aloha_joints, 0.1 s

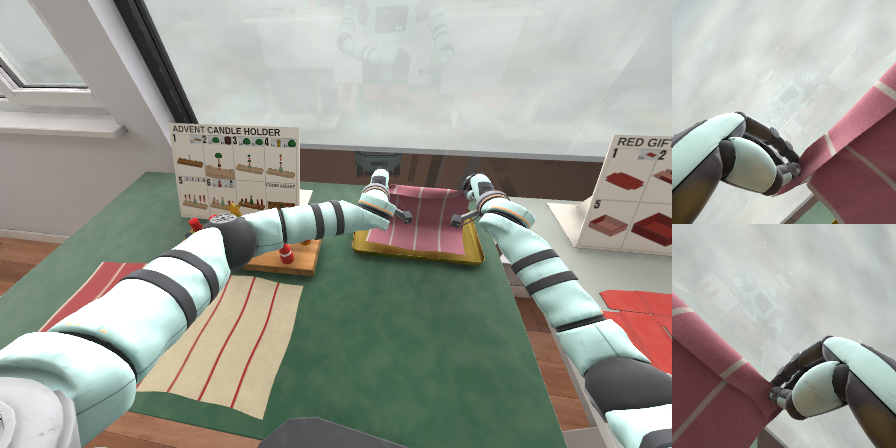R joints 52 25 -25 69 7 -37 52, 749 -167 146, 63 6 -78, 77 8 63, 0, tips 14 38 102, 17 49 105, 3 47 104. L joints 74 25 -69 67 11 -71 111, 726 62 145, 62 6 -78, -78 -7 -63, 0, tips 15 -38 102, 20 -48 105, 3 -48 104. Torso joints 222. Base. Head 15 38. Camera 156 22 586, 66 21 -72, 26 -97 -4
[1.287, 0.441, -1.202, 1.176, 0.197, -1.235, 1.944, 0.00, 0.015, -0.038, 0.102, 0.020, -0.048, 0.105, 0.003, -0.048, 0.104, 0.912, 0.431, -0.429, 1.208, 0.116, -0.649, 0.910, 0.00, 0.014, 0.038, 0.102, 0.017, 0.049, 0.105, 0.003, 0.047, 0.104, 0.222, 0.000, 0.000, 0.000, 0.263, 0.662]

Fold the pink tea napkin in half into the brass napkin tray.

[1.290, 0.411, -1.219, 1.090, 0.141, -1.169, 1.969, 0.00, 0.016, -0.056, 0.093, 0.017, -0.035, 0.098, 0.004, -0.042, 0.101, 0.933, 0.402, -0.425, 1.115, 0.052, -0.569, 0.914, 0.00, 0.016, 0.056, 0.093, 0.016, 0.034, 0.098, 0.004, 0.041, 0.101, 0.222, 0.000, 0.000, 0.000, 0.265, 0.662]
